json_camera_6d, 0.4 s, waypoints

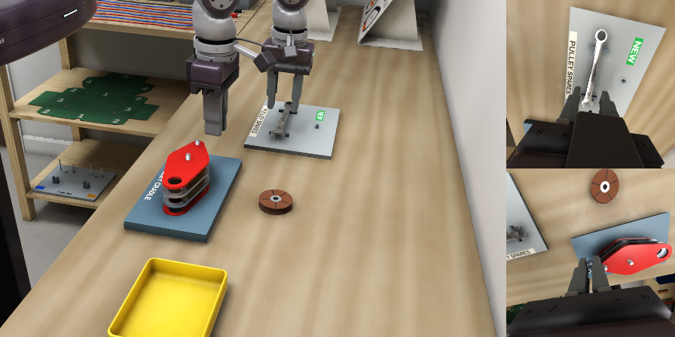R -63 -73 919, -4 85 52, -29 49 -82, 12. L 61 -132 1091, -5 85 52, 98 16 -16, 38. Base. Camera 517, 4 -85 -52
{"right": {"position": [-0.063, -0.073, 0.919], "rotation": [0.955, 0.187, -0.229, -0.293, 0.491, -0.821], "gripper": 0.012}, "left": {"position": [0.061, -0.132, 1.091], "rotation": [0.216, -0.499, 0.840, 0.975, 0.156, -0.158], "gripper": 0.038}, "base": [0.000, 0.000, 0.000]}

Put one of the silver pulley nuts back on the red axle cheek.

{"right": {"position": [-0.106, -0.048, 0.870], "rotation": [0.973, 0.162, -0.163, -0.223, 0.494, -0.841], "gripper": 0.000}, "left": {"position": [0.060, -0.132, 1.091], "rotation": [0.216, -0.500, 0.839, 0.975, 0.154, -0.159], "gripper": 0.038}, "base": [0.000, 0.000, 0.000]}
